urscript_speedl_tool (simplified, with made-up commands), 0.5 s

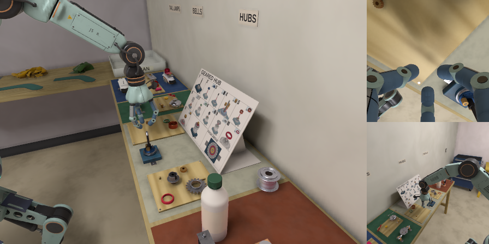R -171 418 765, 2 100 -4, 48 -4 -88, 27, tips 0 -21 147, 18 11 146, -19 11 147. Base. Camera 490, -3 48 87, 100 6 0

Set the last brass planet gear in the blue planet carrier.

speedl(in_tool([0.063, -0.176, 0.027, 0.06, -0.03, 1.24]), a=5)
rq_move(206)
set_thumb([0.000, 0.000, 0.000])
set_index([0.000, 0.000, 0.000])
set_middle([0.000, 0.000, 0.000])
set_base([0.000, 0.000, 0.000])
